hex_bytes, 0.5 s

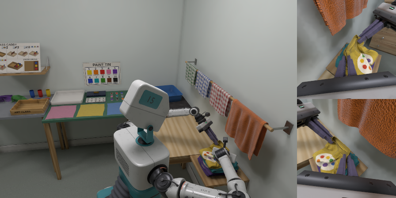R 510 867 1000, 43 59 68, 84 0 -54, 7. L 488 867 1122, 57 65 -51, -67 0 -75, 8. Base. Camera 1024, 1 44 90, 100 -2 0

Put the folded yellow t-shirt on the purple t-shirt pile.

72496AA3F7F38CA802F1B73867EA3B7FE87B7E5F0D800800800
